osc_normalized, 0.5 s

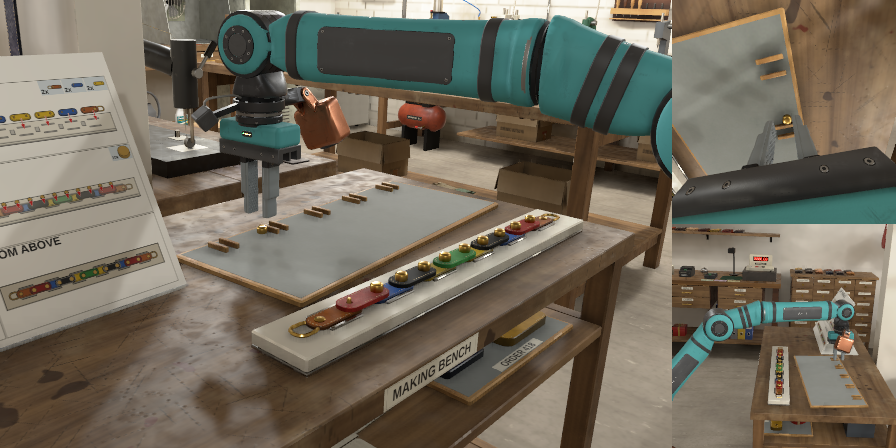R 974 -83 52, 0 0 -100, 97 -22 0, 25. Camera 512 704 333, 38 -87 -32, -91 -41 2

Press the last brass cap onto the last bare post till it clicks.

[0.000, -0.008, -0.103, 0.000, 0.000, 0.000, 0.55]
